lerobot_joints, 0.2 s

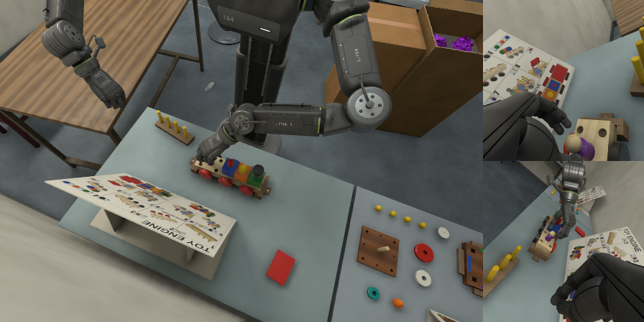R joints 74 74 -85 107 112 -56 -53, 452 -270 207, 0 0 -100, 26 97 0, 0, tips 8 39 102, 18 40 105, 6 37 57, -8 34 51, -18 33 46. L joints 70 37 -101 112 35 -45 51, 453 17 101, 1 -5 -100, -70 71 -4, 33, tips 13 -17 105, 20 -62 106, 5 -62 106, -9 -34 55, -18 -32 49. Torso joints 797. Base. Camera 780 215 801, -44 -12 -89, -38 92 6
{"right_j1.pos": 74.4, "right_j2.pos": 74.1, "right_j3.pos": -84.8, "right_j4.pos": 106.6, "right_j5.pos": 112.2, "right_j6.pos": -56.1, "right_j7.pos": -53.0, "right_grip.pos": 0, "right_thumb_x.pos": 8.2, "right_thumb_y.pos": 38.9, "right_thumb_z.pos": 101.8, "right_index_x.pos": 17.6, "right_index_y.pos": 39.5, "right_index_z.pos": 104.6, "right_middle_x.pos": 5.6, "right_middle_y.pos": 36.7, "right_middle_z.pos": 57.1, "right_ring_x.pos": -8.0, "right_ring_y.pos": 34.1, "right_ring_z.pos": 50.7, "right_little_x.pos": -17.9, "right_little_y.pos": 33.4, "right_little_z.pos": 45.9, "left_j1.pos": 69.6, "left_j2.pos": 37.1, "left_j3.pos": -101.3, "left_j4.pos": 112.1, "left_j5.pos": 35.4, "left_j6.pos": -44.6, "left_j7.pos": 51.0, "left_grip.pos": 41, "left_thumb_x.pos": 12.8, "left_thumb_y.pos": -16.7, "left_thumb_z.pos": 104.8, "left_index_x.pos": 20.1, "left_index_y.pos": -62.1, "left_index_z.pos": 105.5, "left_middle_x.pos": 5.4, "left_middle_y.pos": -62.2, "left_middle_z.pos": 105.6, "left_ring_x.pos": -8.7, "left_ring_y.pos": -33.9, "left_ring_z.pos": 55.1, "left_little_x.pos": -18.0, "left_little_y.pos": -32.2, "left_little_z.pos": 49.4, "t1.pos": 797.3, "forward.pos": 0.0, "left.pos": 0.0, "turn_left.pos": 0.0}

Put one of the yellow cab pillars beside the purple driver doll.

{"right_j1.pos": 74.5, "right_j2.pos": 74.1, "right_j3.pos": -84.8, "right_j4.pos": 106.6, "right_j5.pos": 112.2, "right_j6.pos": -56.2, "right_j7.pos": -53.0, "right_grip.pos": 0, "right_thumb_x.pos": 10.4, "right_thumb_y.pos": 38.8, "right_thumb_z.pos": 101.3, "right_index_x.pos": 18.1, "right_index_y.pos": 39.5, "right_index_z.pos": 104.6, "right_middle_x.pos": 5.6, "right_middle_y.pos": 36.7, "right_middle_z.pos": 57.0, "right_ring_x.pos": -8.5, "right_ring_y.pos": 34.4, "right_ring_z.pos": 51.4, "right_little_x.pos": -17.7, "right_little_y.pos": 33.8, "right_little_z.pos": 46.3, "left_j1.pos": 72.2, "left_j2.pos": 36.5, "left_j3.pos": -101.5, "left_j4.pos": 114.4, "left_j5.pos": 36.9, "left_j6.pos": -46.9, "left_j7.pos": 52.5, "left_grip.pos": 34, "left_thumb_x.pos": 12.7, "left_thumb_y.pos": -22.3, "left_thumb_z.pos": 104.3, "left_index_x.pos": 19.6, "left_index_y.pos": -59.1, "left_index_z.pos": 105.5, "left_middle_x.pos": 5.4, "left_middle_y.pos": -59.2, "left_middle_z.pos": 105.1, "left_ring_x.pos": -8.7, "left_ring_y.pos": -34.0, "left_ring_z.pos": 55.3, "left_little_x.pos": -17.8, "left_little_y.pos": -32.7, "left_little_z.pos": 49.8, "t1.pos": 796.8, "forward.pos": 0.0, "left.pos": -0.1, "turn_left.pos": 0.0}
